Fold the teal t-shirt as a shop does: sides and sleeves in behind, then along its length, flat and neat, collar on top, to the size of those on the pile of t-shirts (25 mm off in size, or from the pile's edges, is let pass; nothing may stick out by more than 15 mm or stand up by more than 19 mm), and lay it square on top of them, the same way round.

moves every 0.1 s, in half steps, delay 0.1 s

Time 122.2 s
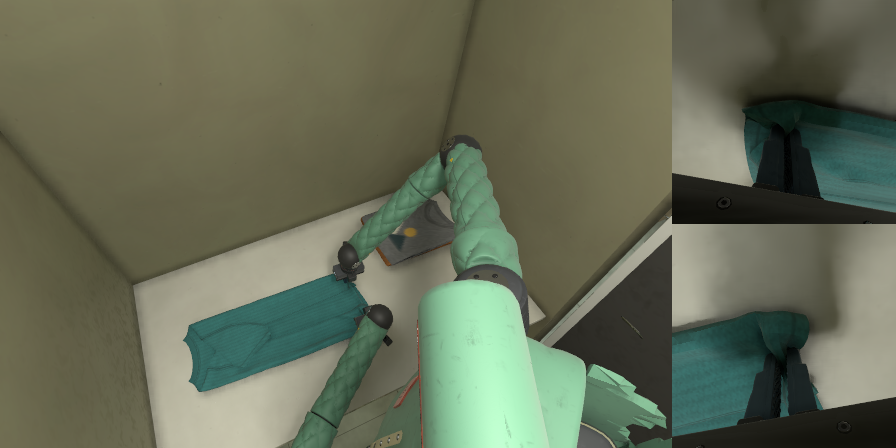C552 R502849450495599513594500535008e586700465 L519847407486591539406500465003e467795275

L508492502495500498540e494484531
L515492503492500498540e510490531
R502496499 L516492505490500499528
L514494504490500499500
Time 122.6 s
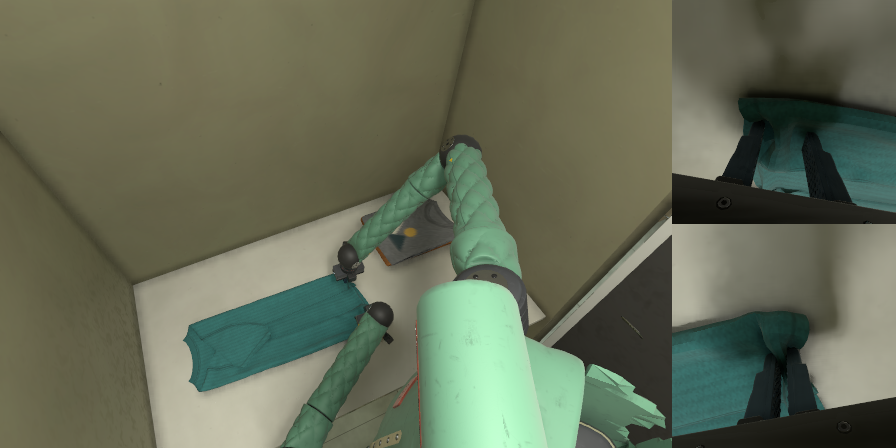C552 R502849450495599513594500535008e586700465 L520847408486593535406500465044e464792279

R501498497 L510496501488500500500
L512496500488500500500
L510496501487500498500
L509498500487500498500e512488534
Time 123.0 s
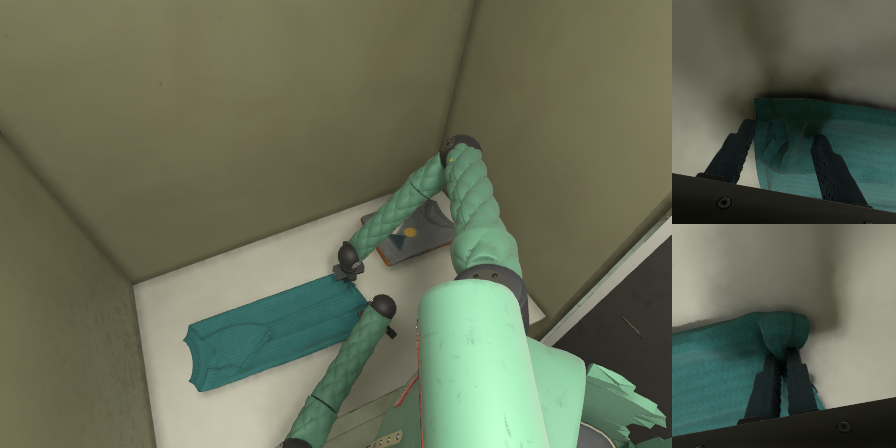C552 R502849450495599512594500535008e586700465 L522846409487595529406497465054e467791284

L509496500487500498500e503482539
L506496499488500500500e501482536
hold
hold
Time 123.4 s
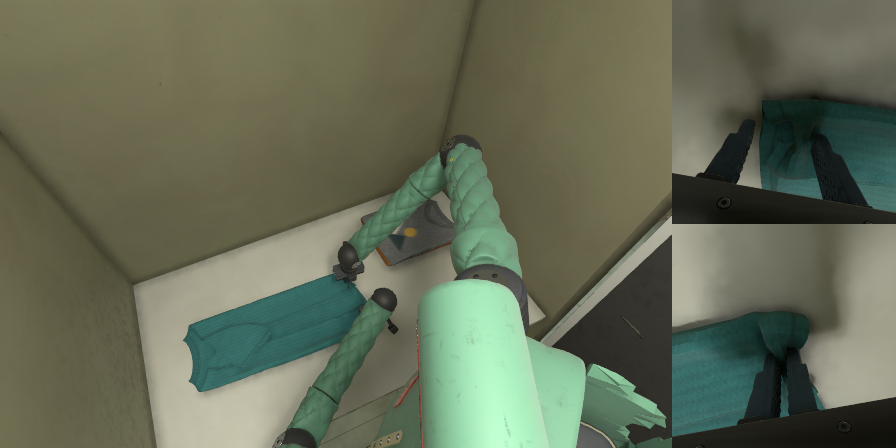C552 R502849450495599513594500535008e586700465 L524846409488597519406495466054e467788289

hold
L493498495
L484500495
L482500496
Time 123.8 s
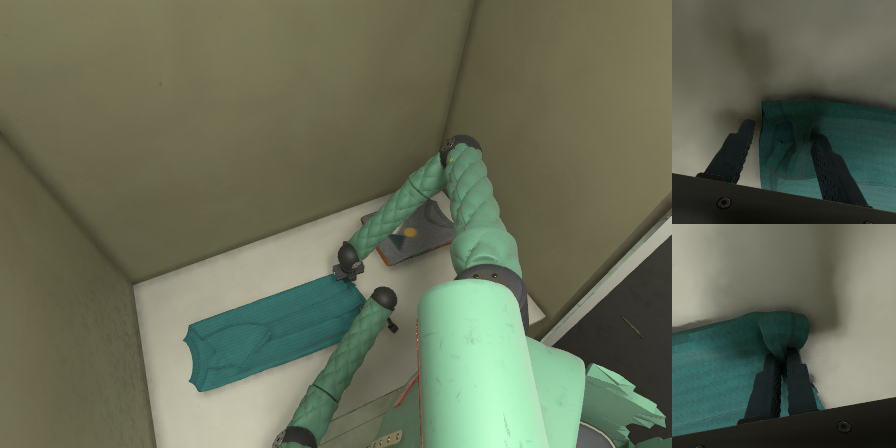C552 R502849450495599513594500535008e586700465 L524846409488598518406495466054e467788289

L486500496
L493504495
L498508496
L501510497
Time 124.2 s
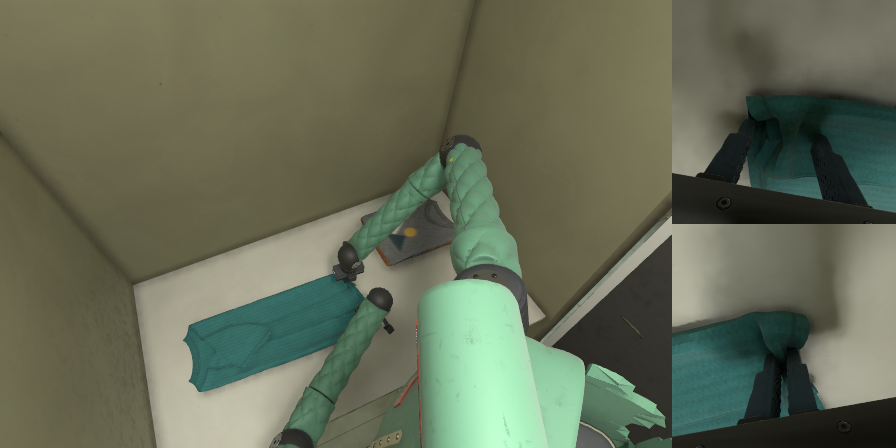C552 R502849450495599513594500535008e586700465 L520847409488598518406495466054e466788288

L501512497
L500508496
hold
hold
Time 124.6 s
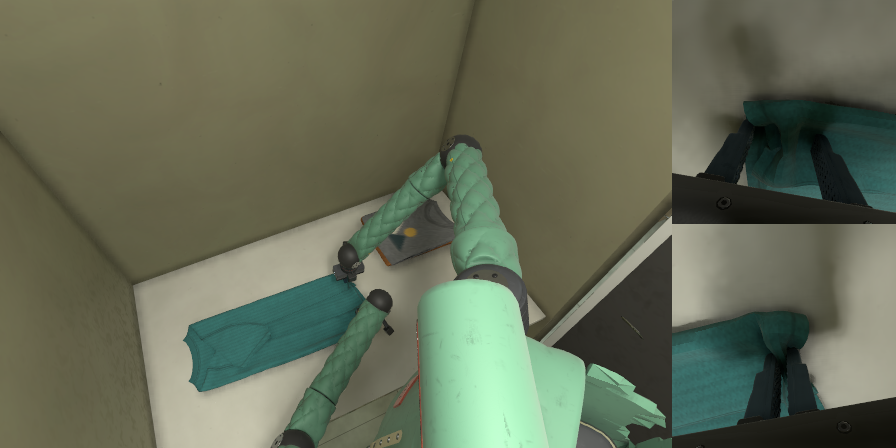C552 R502849450495599513594500535008e586700465 L521849409488598518406495466054e466788288

L499502498
hold
L498502496500498500490
L494502494498498501490
L490502494499500503490
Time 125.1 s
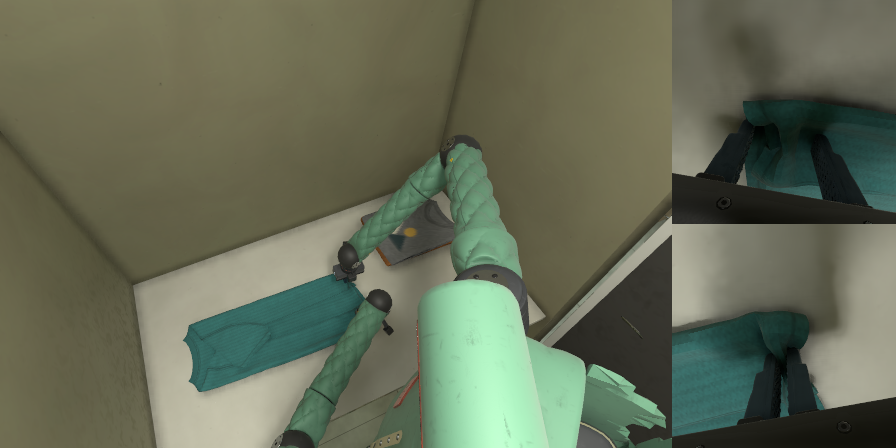C552 R502849450495599513594500535008e586700465 L520849409489598518406496465054e466788288

L490502494499500503490
L495502496499500503494
hold
hold
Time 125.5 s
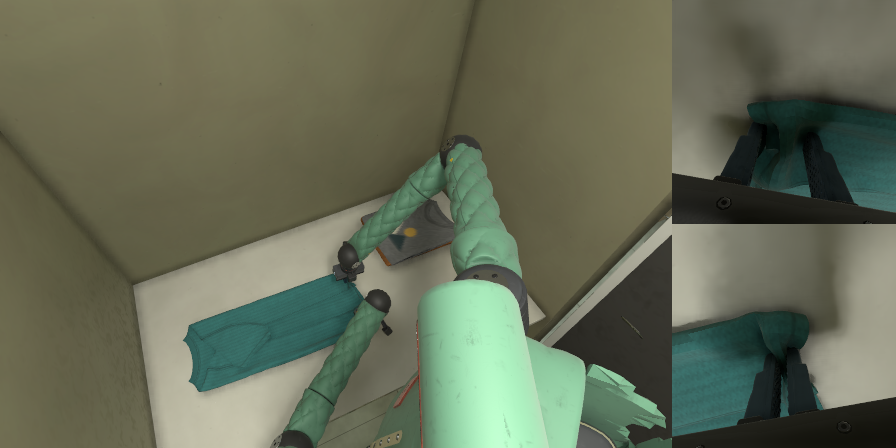C552 R502849450495599513594500535008e586700465 L519849409487598518406494465039e466788288

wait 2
L494502494499500503489
L489502492e494492510
L490500494499500503500
hold
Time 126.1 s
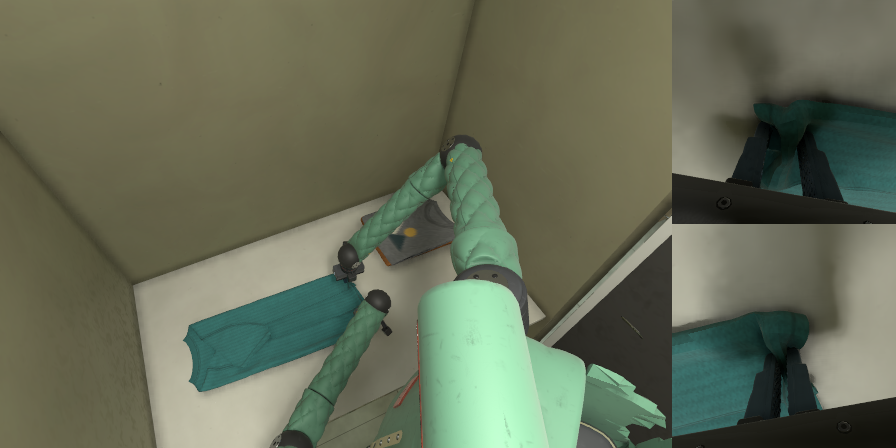C552 R502849450495599513594500535008e586700465 L518849408487598518406493466028e465788288

L498502496
hold
L497502495499500503490
L492502493499500503490
L484502491499500503490
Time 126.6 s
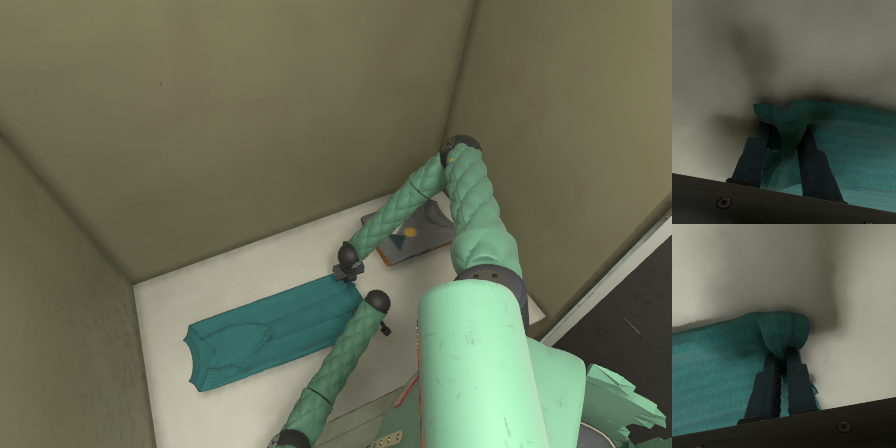C552 R502849450495599513594500535008e586700465 L518849408486597517406492466025e464787288

L486500492499500503491
L493500495500500500491
L499502498500500500491
L501500497500500500495
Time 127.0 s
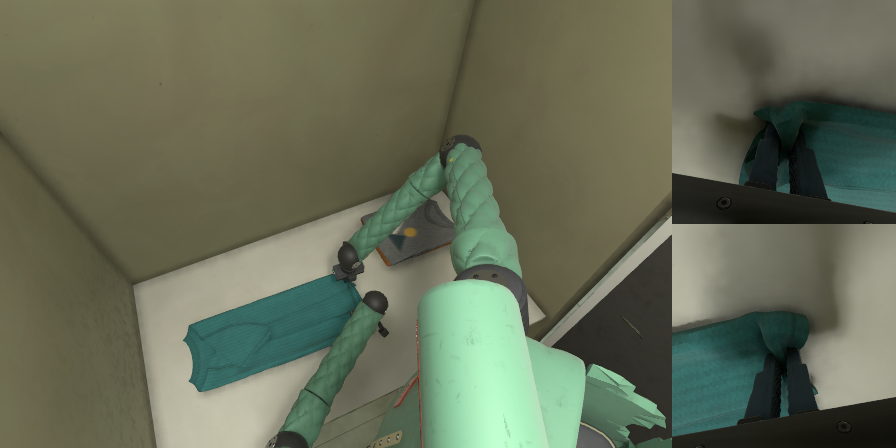C552 R502849450495599513594500535008e586700465 L515850407485597517406492466011e463787287

L501500497500500500495
hold
hold
hold
R493486495503500501500 L495490496503498496500
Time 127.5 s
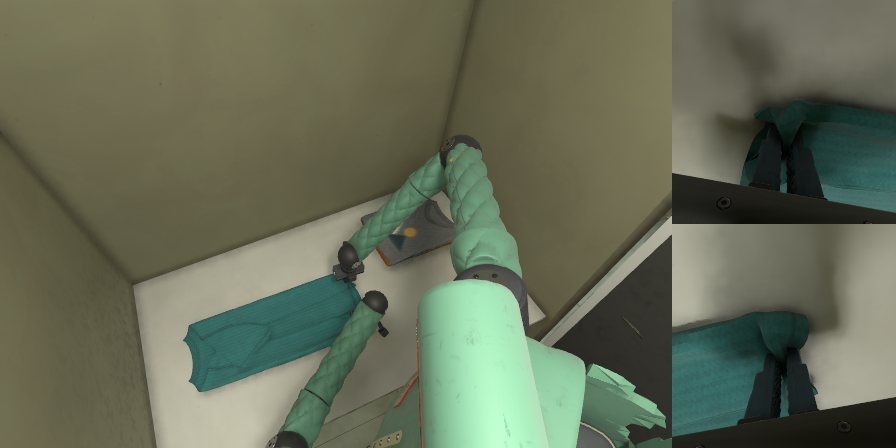C552 R502849450495599513594500535008e586700465 L515850407485597517406492466007e463787287

R486474492 L489478492504498491500
R481466490502500499500 L481466490504498491500
R477460487503500496500 L477460487504500491500
R473456488503500496500 L477454487504500491500
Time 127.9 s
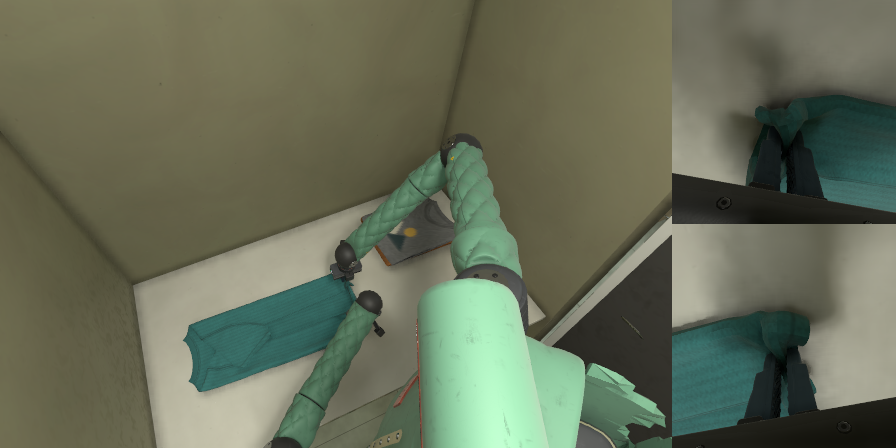C552 R499844449496599514594499534008e586699466 L512845406490598519407497464007e460788284

R472452486502500495500e478488505 L474452487504500491500e470492487
R469446485e477484504 L472444486502500492500e465488490
R465438483502500495500e475484505 L466438484502500492500
R462430480502500495500e477486504 L463430482503500494500
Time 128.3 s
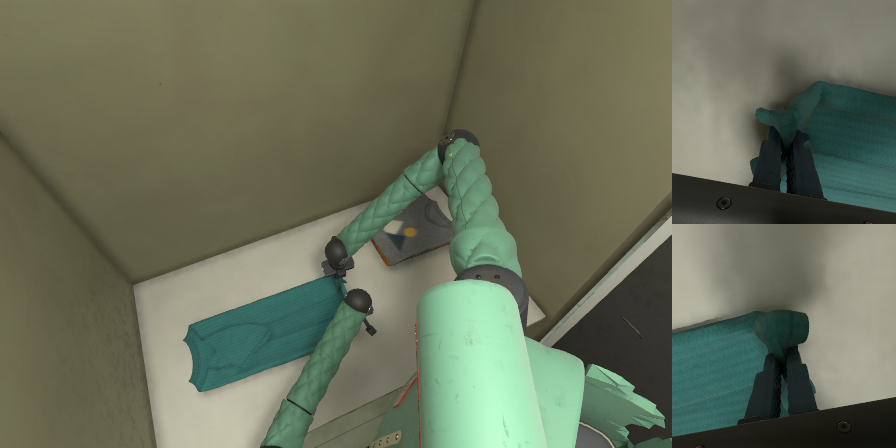C552 R493834447499599515594496534008e584696466 L506834403497598521407504465007e453787279

R457424480503500494500e471482505 L460426481502500495500
R453422478503500494500 L453424478502500495500
R448424476503500494500 L451426477502500495500
R442432473502500492500 L445432475502500495500
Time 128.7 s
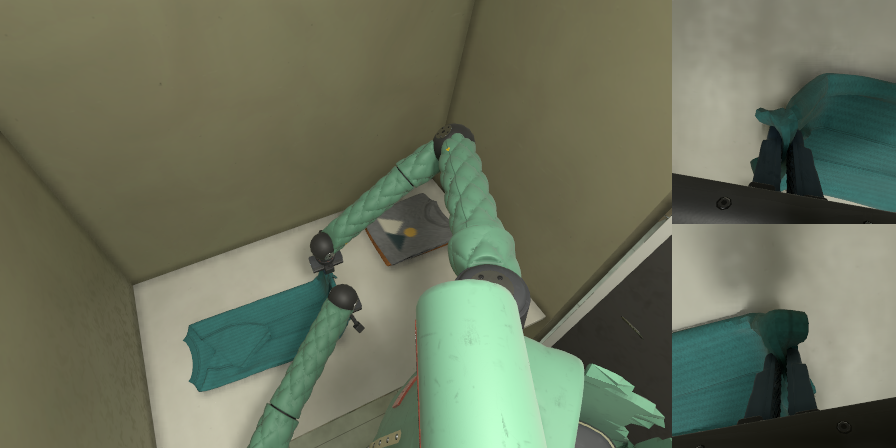C552 R483819443503599517593491534008e580692467 L497819400501597523407509465007e445784275

R439436472502500492500 L443436474503500494500
R431438470502500492500e423486501 L434438470503500494500
R428440469502500492500e415484499 L431440470502500492500
R425448468505500493500e409488495 L431450470502500492500
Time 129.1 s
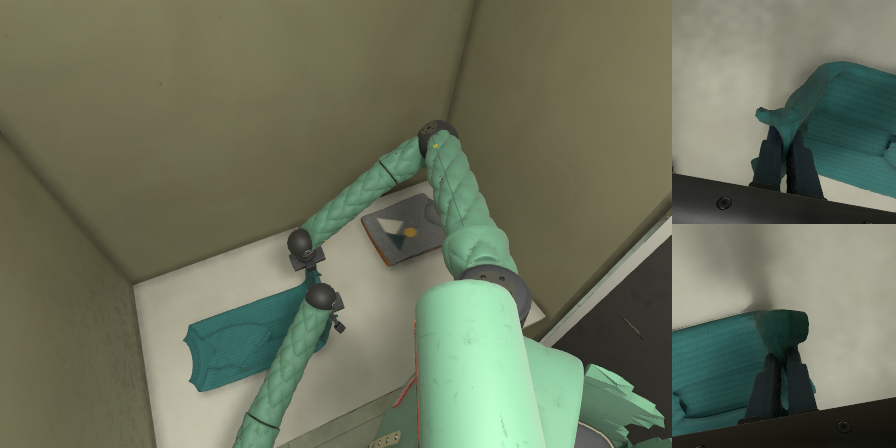C552 R469806438509598518593485534008e568689468 L484806395505597525407514465007e435781268

R426458465505500493500e407494492 L428460469502500492500
R426468465502500492500 L430468468503500494500
R427474467502500492500 L430474468503500494500
R427478467503500494500 L430480468503500494500
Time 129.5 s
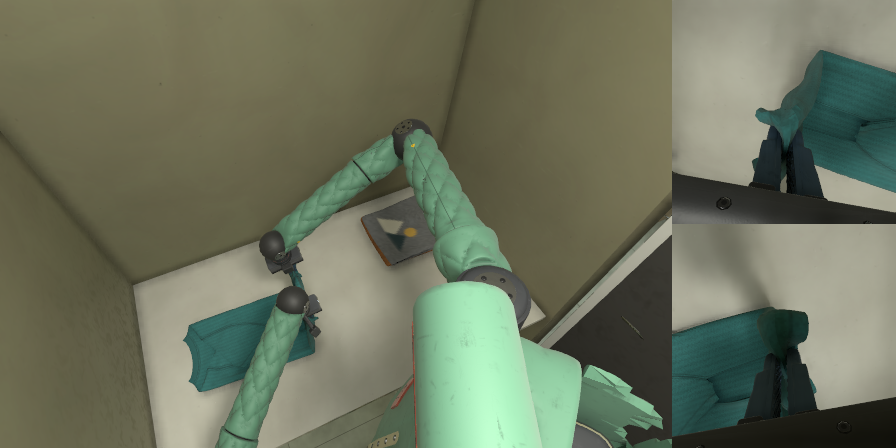C552 R453798431514597520592479534008e550687467 L468799389511596527408520465007e427778259

R427482467503500494500 L430482468502500492500e468480458
R423484467503500494500 L428486469502500492500
R428488469503500494500 L431490470503500494500
R456494478 L458494477
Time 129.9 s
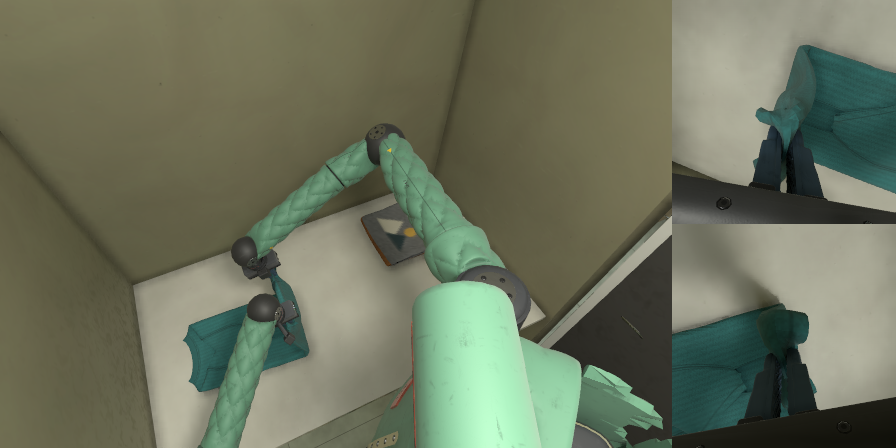C552 R439796426518596522591475534008e531687463 L455796384516595528409525466007e420775248

L485494490
L504496500500500500500
R504496500500500500500
R502496499
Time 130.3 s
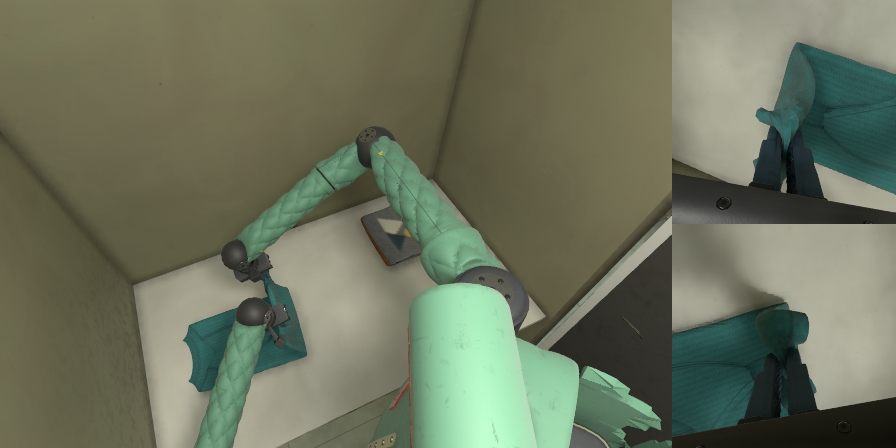C552 R433795423520595523590473533008e525687461 L449795381517594529410527466007e419774245

hold
L497498495
L497498495
R501496497
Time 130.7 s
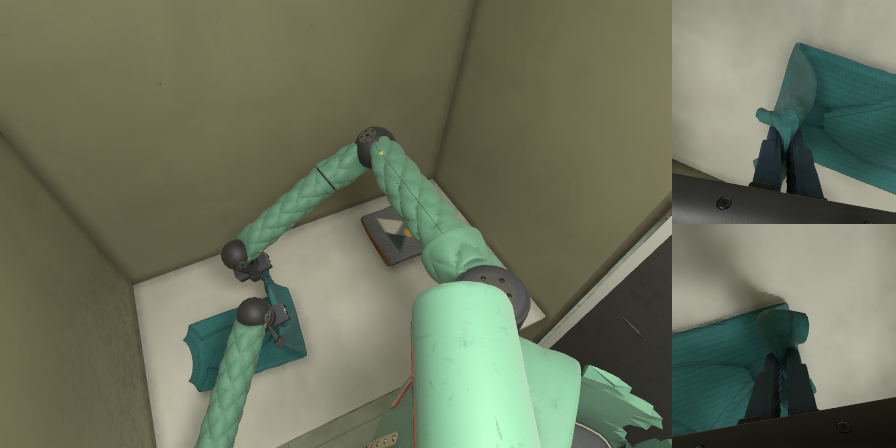C552 R433795424520595523590473533008e525687461 L449795381517594529410527466007e419774244

hold
hold
hold
hold
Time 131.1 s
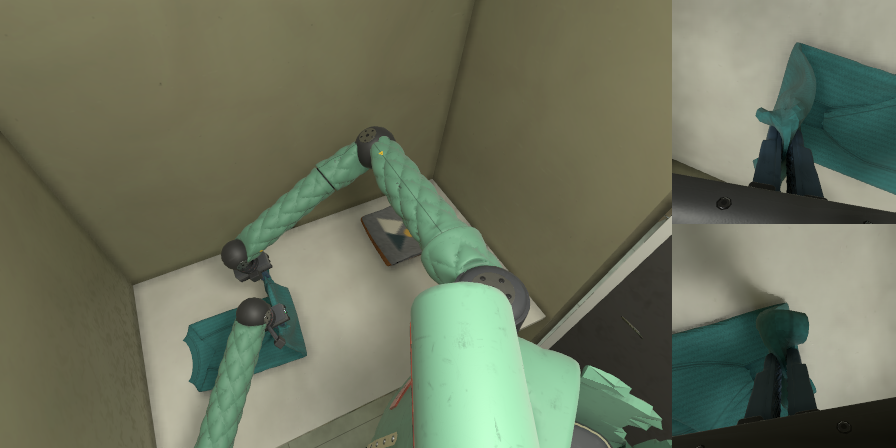C552 R433795424520595523590473533008e525687461 L449795381517594529410527466007e418774244

hold
hold
hold
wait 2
Le514510508
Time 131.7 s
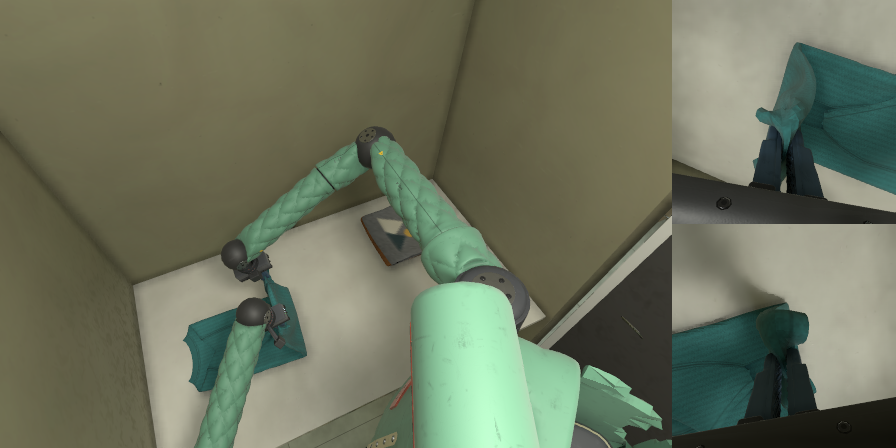C552 R433795424520595523590473533008e525687461 L449795381517594529410527466007e418774244

Le538532511
Le560548513
Le566552516
Le568550520
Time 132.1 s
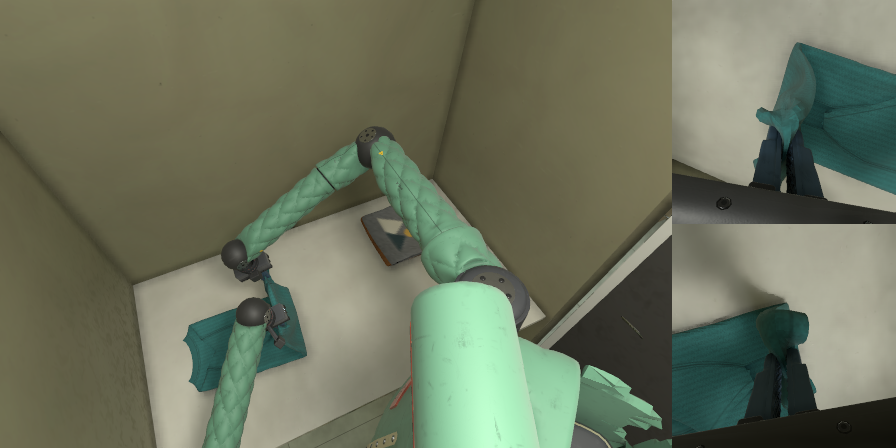C552 R433795424520595523590473533008e525687461 L449795381517594529410527466007e425780245

Le569546522
Le571540525
L501498497500500500500e572538527
Le573536529
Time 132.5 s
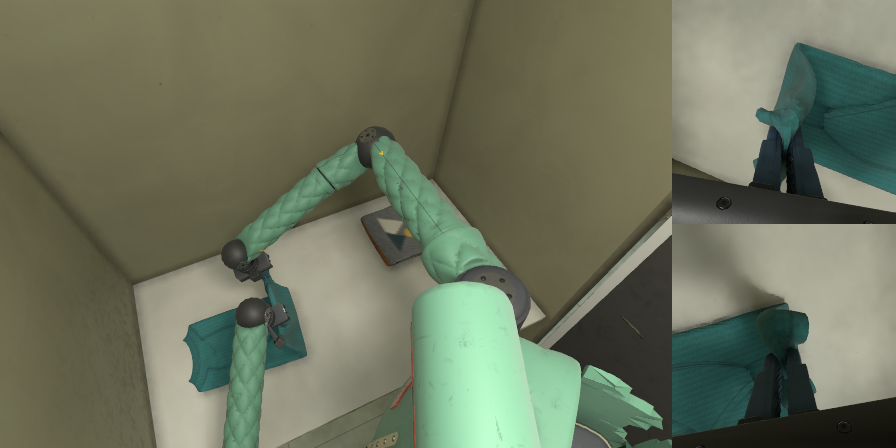C552 R433795424520595523590473533008e525687461 L449795381518594529410527466007e441790247

Le558528527
hold
hold
hold
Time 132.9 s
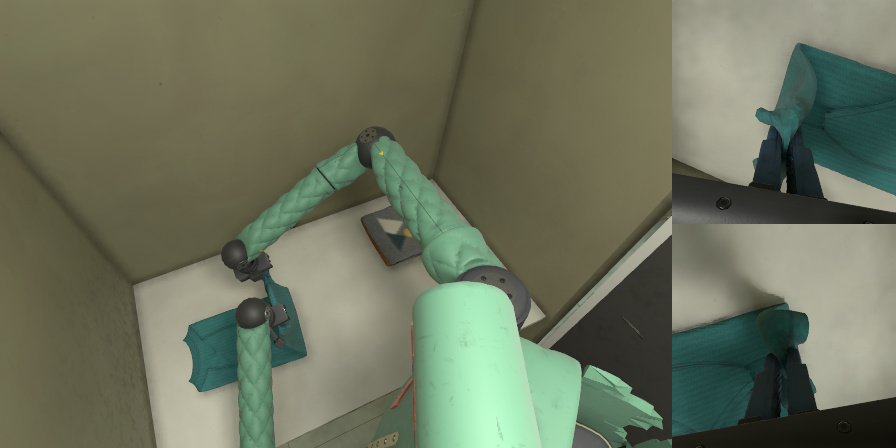C552 R433795424520595523590473533008e525687461 L449796381518594529410528466007e453796251

hold
hold
hold
hold
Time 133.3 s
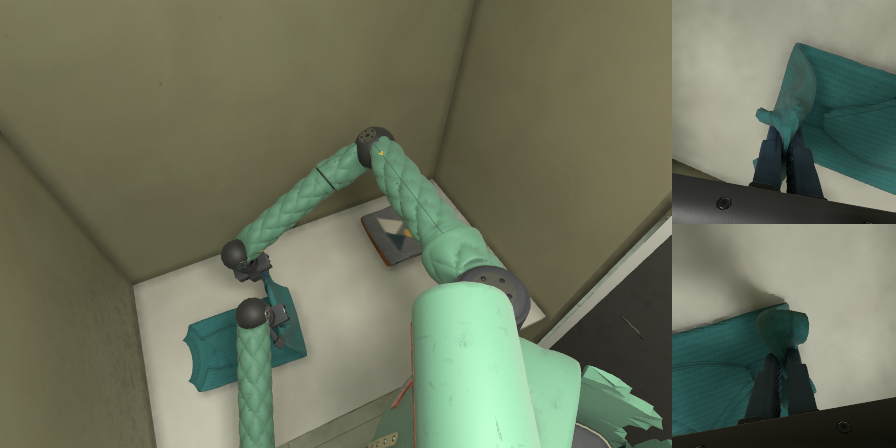C552 R433795424520595523590473533008e525687461 L449796381518594529410527466007e452796251

R466502484503500496500e447506479 L468502483501500497500
R431508470503500494500e407514460 L434508470503500494500
R409518459504500491500e388524445 L413518461504500491500
R409526459503500494500e395534441 L415526462502500492500
